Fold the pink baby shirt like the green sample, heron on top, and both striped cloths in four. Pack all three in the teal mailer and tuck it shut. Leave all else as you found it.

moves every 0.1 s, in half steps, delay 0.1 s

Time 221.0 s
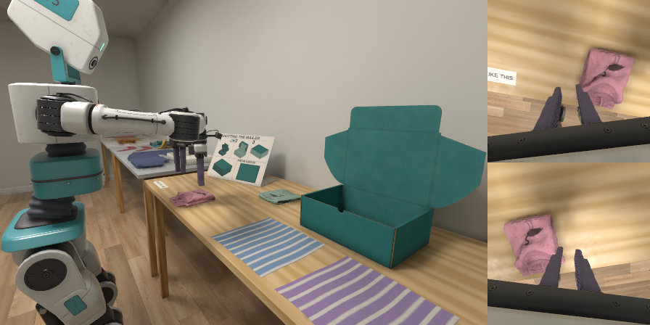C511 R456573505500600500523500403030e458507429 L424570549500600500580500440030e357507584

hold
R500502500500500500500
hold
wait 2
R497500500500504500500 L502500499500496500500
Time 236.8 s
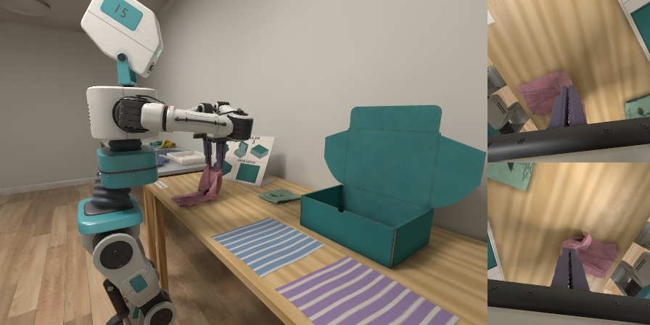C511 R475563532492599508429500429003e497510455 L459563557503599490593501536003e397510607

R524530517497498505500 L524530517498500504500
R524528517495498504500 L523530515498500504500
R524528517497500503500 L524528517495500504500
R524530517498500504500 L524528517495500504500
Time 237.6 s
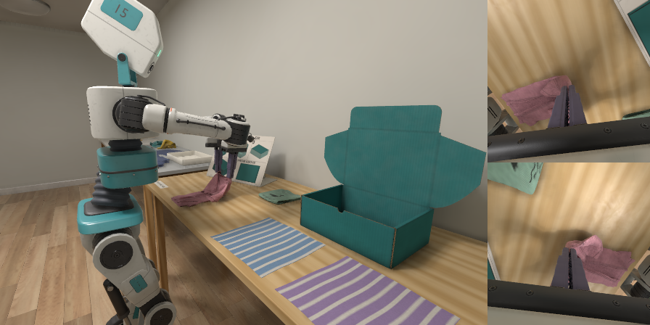C511 R486576539484599502430490429003e494514463 L470576564495599485593510536003e403515602

R524530514495504504500 L523528515497498505500
R521530514497502505500 L523530515497498505500
R521530514497502505500 L521530514497498505500
R521530514497502505500 L521530514498498507500
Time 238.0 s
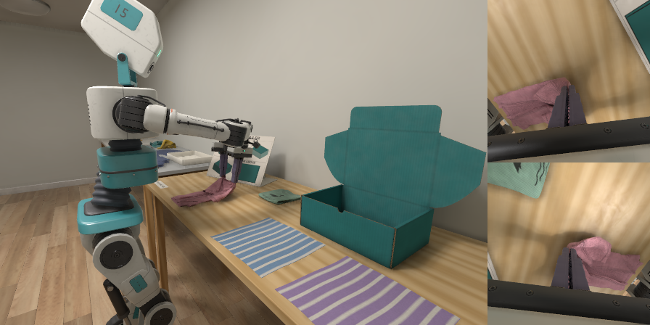C511 R491583542479598499429484431003e491516469 L475582567491598481592516537003e408517598

R521530514495502504500 L523530515498498507500
R521530514495500504500 L523530515497500505500
R520530515497500505500 L523532515497500505500
R520532515497500505500 L523532515497500505500
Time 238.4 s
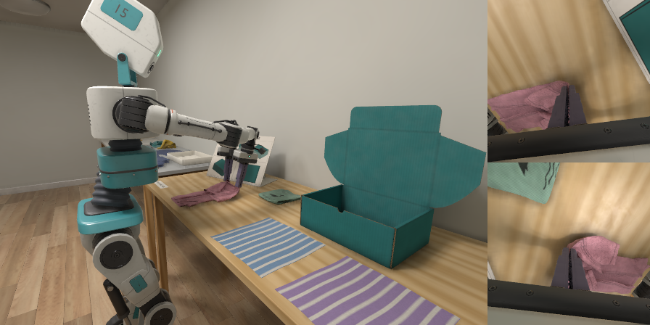C511 R496589545474597496430479432003e486518478 L480589571486597478590522537003e415518590

R520532512497500505500 L521532514498500504500
R515524509497500503500 L514524511500500503500
R509514505497500500500 L509514508500500503500
R505506503 L504506505
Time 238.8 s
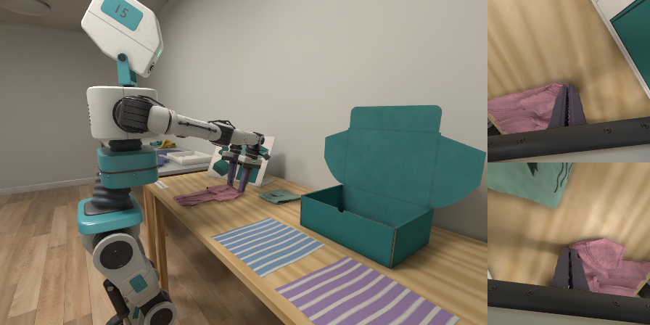C511 R499594547471596494431475432003e478517489 L483595573483596476590525536003e421519582

hold
hold
hold
R503500500502502499510 L504500502500500497510
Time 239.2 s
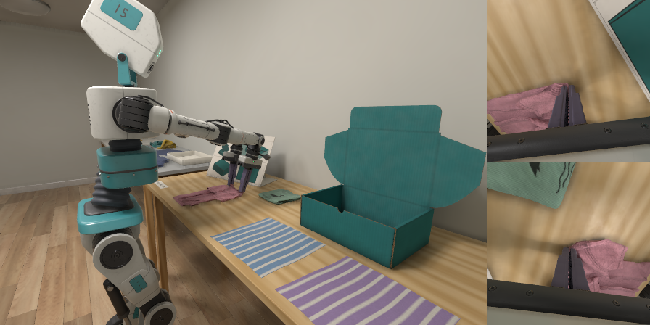C511 R499595547472596494431475432003e477517490 L483595573483596477590525536003e421519582

R507498502503502497516 L505498503502500496515
R508498504503500497500 L507496505503498495500
R508496506503500495523 L508496506503498495513
R508496506503500495500 L508496506503500495500
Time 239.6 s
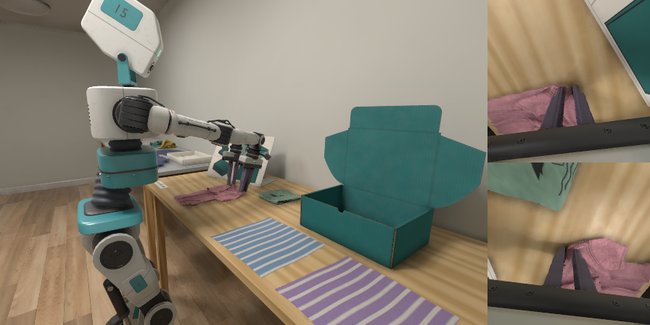C511 R500594548475597496430479432026e479517487 L485594574486597478590521537027e420519584

R508498504503500495500 L508496504
L504498502502500499500
R500500500
hold
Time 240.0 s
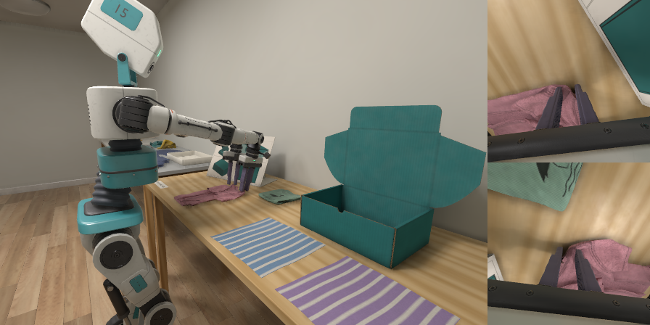C511 R501594549477597497429481432026e481517486 L486594575488597480591519537027e420518584

hold
R504490502503498497500 L504490502503502495500
R509476505505496493500 L508476506505506491500
R514462507507490486500 L510462510508510488500
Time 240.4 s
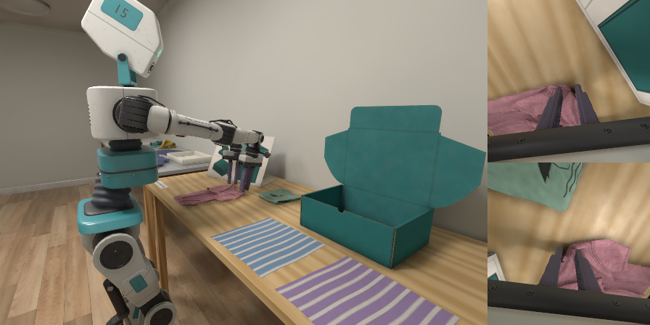C511 R502591549479598499430484431026e483516483 L487591575491598482592515536027e418517587

R514454507509484482500 L510454510511516486500
R508460501507480486500 L504458507511522488500
R502470493505476491500 L495468507509524492500
R499476486504472492500 L488476507508528494500
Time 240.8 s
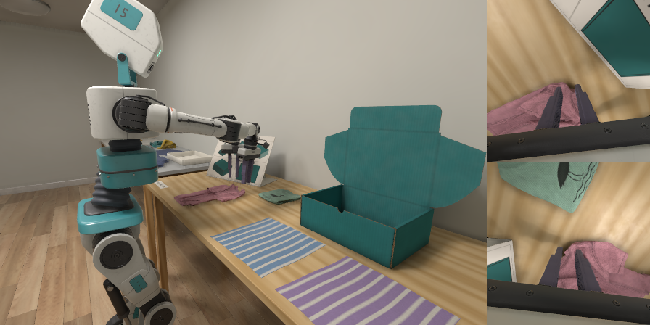C511 R504583549490600502440496420026e488513477 L488582577498600491597504522027e414513593

R499478480501472492500 L482476507506530495500
R497480477501470492500 L478478505506532498500
R495482475501466494500 L477482506506534498500
R494484471499466496500 L477484506506534498500
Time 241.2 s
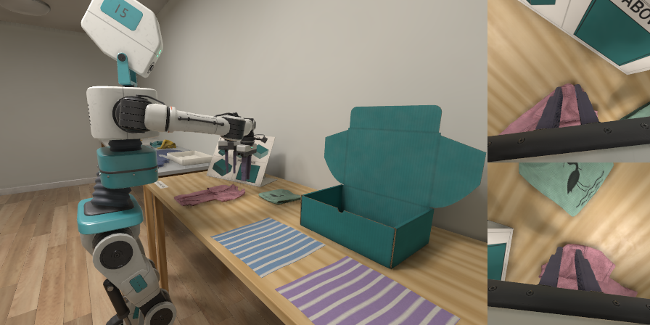C511 R504578544496600501461500408026e492510470 L483578578500600496600500498027e410511598

R493486472499466496500 L475484507504534499500
R491488474499466496500 L475486505504534499500
R491490474499466498500 L474488503503532500500
R491492476499466498500 L474490500501532502500
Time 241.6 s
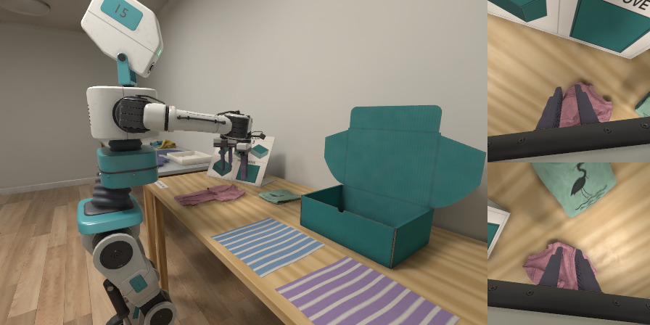C511 R502576538499600500486500401026e495509463 L478574580501600500596499472027e405509602

R489494480500468500500 L476492499500530500500
R488494482500468500500 L477492498500530500500
R485494481500468500500 L479490496500528500500
R486494480500470500500 L478492495500528500500
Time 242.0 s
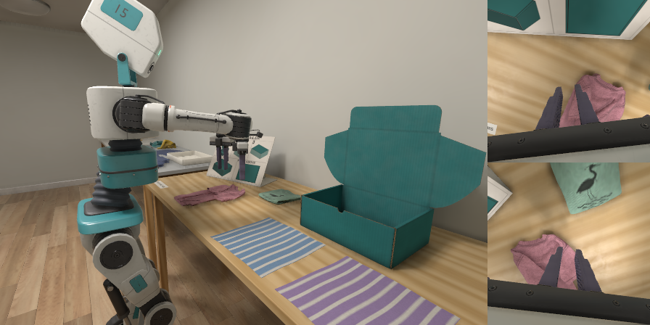C511 R499574534500600500511500401026e496508459 L472572579501600500587499451027e401508605

R486494480498470501500 L478492495500528500500
R485494481498468501500 L476492496501528502500
R483496483500468500500 L477494493498528501500
R482498481500470500500 L475496492498526501500
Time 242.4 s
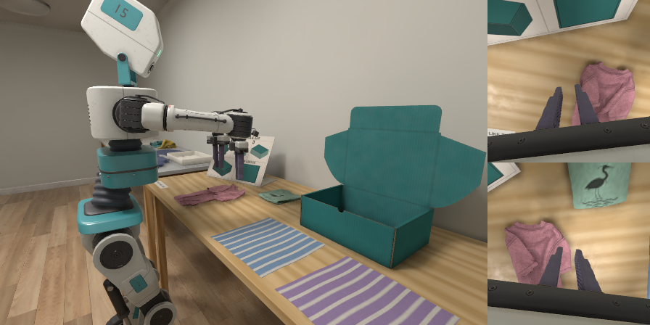C511 R495573530500600500535500406026e497508455 L467571578501600500574499433027e398508607

R482498481500470500500 L474496490500526500500
R480498482498468501500 L474496490500528500500
R482498484498470501500 L475496492500526500500
R487498487500478500500 L482498494501518502500
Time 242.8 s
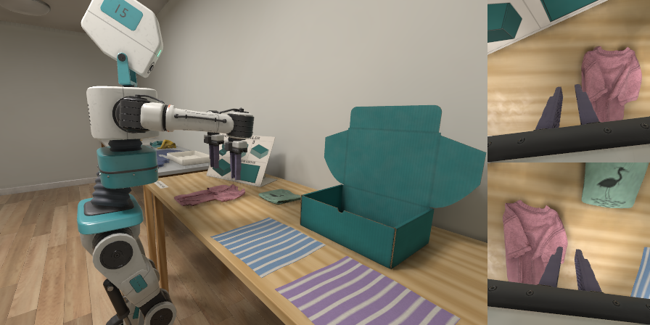C511 R491572526500600500556500417026e498508451 L462570576501600500559499419027e394507609

R491500492500486500500 L489500496501510502500
L495500497500506500500
hold
R500500500
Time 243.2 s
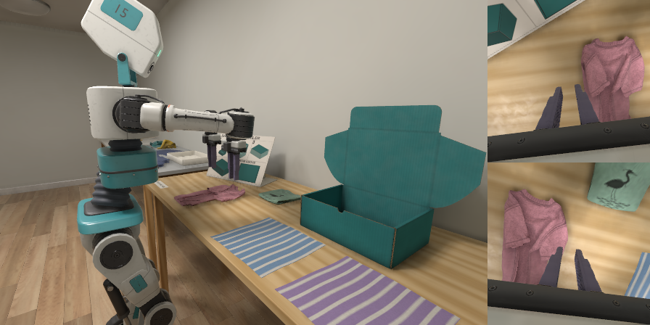C511 R490572525500600500561500421026e498508451 L460570576501600500554500416027e393507610

hold
L502502499498498501500
R502500499 L504502492498494501500
R502500496500498500500 L508504481500490500500
R503500487 L514508463500482500500
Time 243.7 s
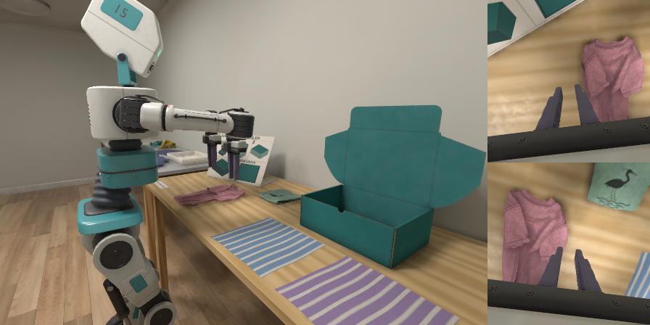C511 R490572525500600500561500421026e498508450 L461570575500600500557499418027e394508609

R505500481 L518514449500476500500
R507500474 L521520447501474502500
R509500470 L519524451501476502500
R509500467 L517526455498480501500
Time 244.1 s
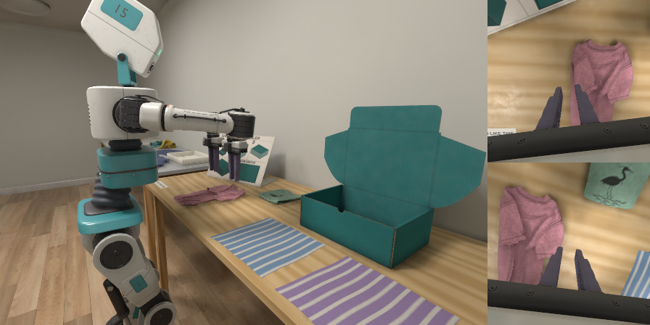C511 R491572520500600500562500421026e499508444 L464574564499600500570501429027e402510604

R511500466 L516526459499482498500
R512502461 L514528463499486498500
R514502457 L513532466500488500500
R516504450 L513538471500490500500
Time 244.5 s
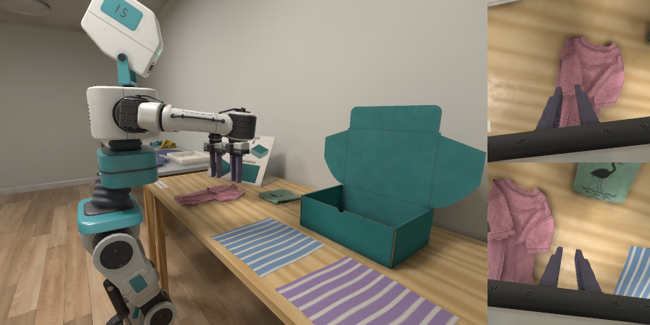C511 R494573512500600500562500421026e499508436 L467580555499600499579500439027e408514599

R517506448 L511540476500492500500
R513504459 L507532484
R508502475 L504520492500498500500
R504502489
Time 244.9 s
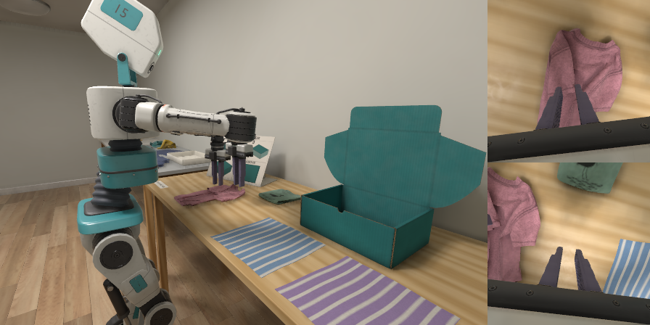C511 R497573502500600500562500421026e498508426 L469588550499600500582501443027e410518595

R502502496500500500500
L500500500
hold
hold
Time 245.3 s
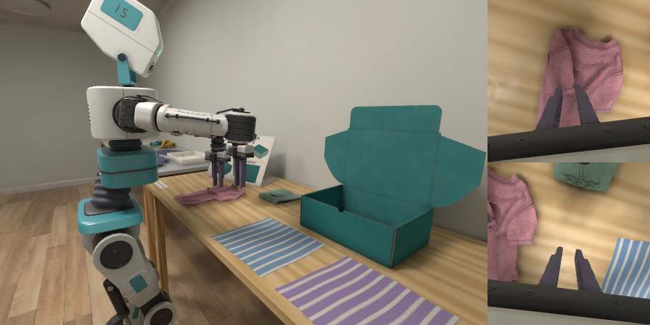C511 R497574501500600500562500421026e498508426 L469588550499600500582501443027e410518595

L502506499
L503512497500500497500
L503518497
L502522499
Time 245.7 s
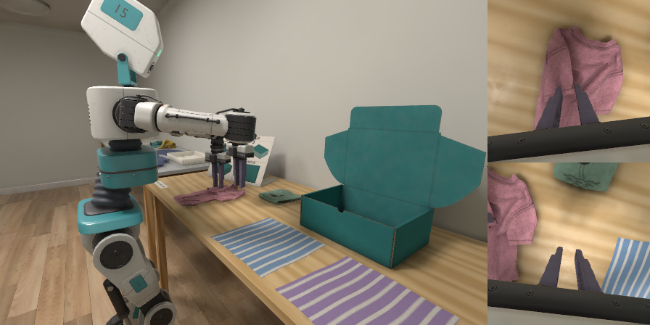C511 R497574501500600500562500421026e498508426 L470591550500600500582500443027e410519595

L502526499
L500526500
L500522500
L500514500
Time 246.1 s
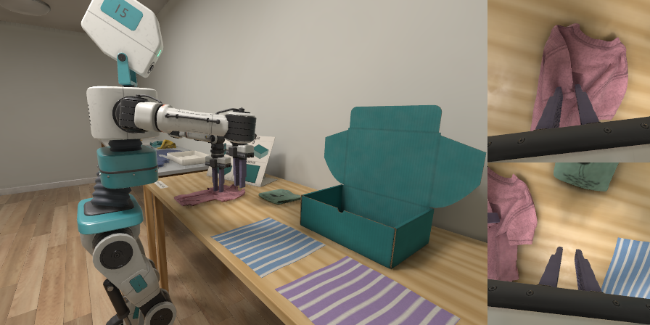C511 R497574501500600500562500421026e498508426 L470596550500600500582500443027e410522594

L500508500
hold
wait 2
L500500500500500500494
hold
